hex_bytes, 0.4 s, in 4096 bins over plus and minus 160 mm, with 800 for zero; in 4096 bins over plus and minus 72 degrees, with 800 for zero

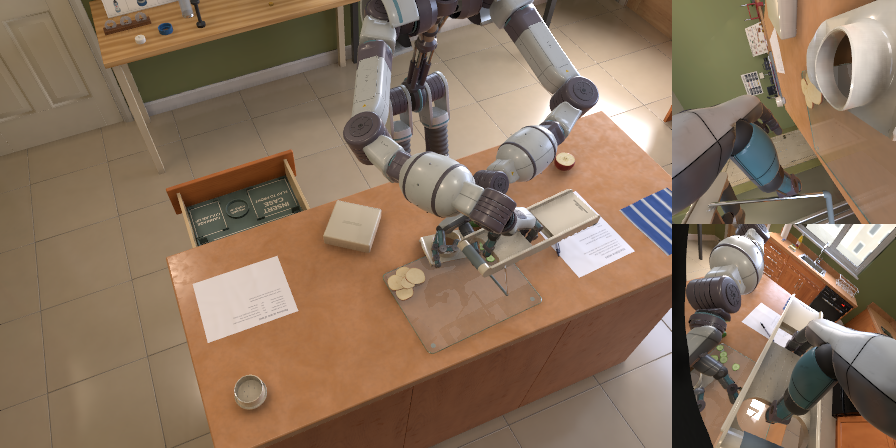R 395 1247 871, -4 100 -1, 90 4 44, 101, tips 20 -2 154, 30 119 155, 6 120 155. L 282 1376 902, 2 38 -93, 100 0 2, 57, tips 21 -5 153, 21 -111 154, 8 -54 93. Base. Camera 1681, -4 79 61, 100 5 0

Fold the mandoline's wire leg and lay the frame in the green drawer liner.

8008008008008008004738157FF800800800800800800800772AAE665800800800834800800800800800800800800800800800800
